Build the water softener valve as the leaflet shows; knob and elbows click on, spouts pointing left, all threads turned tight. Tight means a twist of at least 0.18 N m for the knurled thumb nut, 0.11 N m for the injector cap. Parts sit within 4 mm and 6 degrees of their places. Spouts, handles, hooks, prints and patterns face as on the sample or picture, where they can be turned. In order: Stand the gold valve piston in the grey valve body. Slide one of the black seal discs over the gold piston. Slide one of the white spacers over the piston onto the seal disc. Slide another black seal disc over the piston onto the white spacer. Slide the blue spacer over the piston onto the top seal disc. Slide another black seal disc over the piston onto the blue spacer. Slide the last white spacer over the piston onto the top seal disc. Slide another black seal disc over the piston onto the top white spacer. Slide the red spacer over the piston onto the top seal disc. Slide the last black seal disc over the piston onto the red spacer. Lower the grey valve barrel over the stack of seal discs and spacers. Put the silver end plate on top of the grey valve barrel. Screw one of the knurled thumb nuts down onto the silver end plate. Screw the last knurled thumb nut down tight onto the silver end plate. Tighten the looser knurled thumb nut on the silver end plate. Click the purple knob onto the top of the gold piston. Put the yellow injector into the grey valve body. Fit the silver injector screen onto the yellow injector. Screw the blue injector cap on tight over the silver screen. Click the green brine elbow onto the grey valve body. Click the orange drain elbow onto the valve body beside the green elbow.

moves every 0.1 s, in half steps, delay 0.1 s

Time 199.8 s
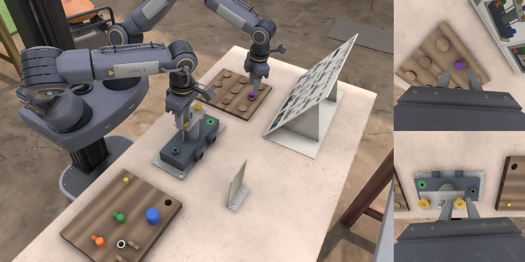C547 R492663411500600500470500404032e416601389 L556682478500600500521500402037e492598515

R497500499500434500500
hold
R498498501
R498498501500500500482
hold
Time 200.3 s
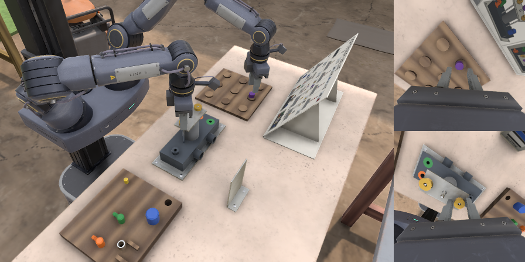C547 R492663411500600500509500400032e417603388 L556683478500600500521500402037e492598515

hold
hold
hold
hold
R498498501500508500500
R498498501500546500500
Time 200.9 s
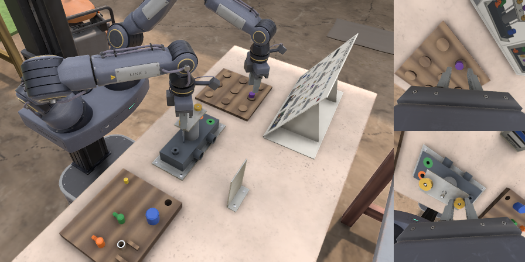C547 R492663411500600500510500400025e417603388 L556683478500600500521500402037e492598515

R497498502500586500500
R497500502500606500500
R497500502500610500500
R497500502499608498500
R497500502499610498500e500488514
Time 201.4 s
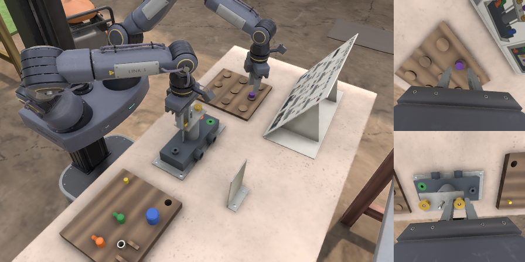C547 R492663411499600500440500420025e416599392 L556683478500600500521500402037e492598515

R497500502500608500500
R497500502500608500500
R497500502500610500500
R499500503500610500500
R499500503500612500500
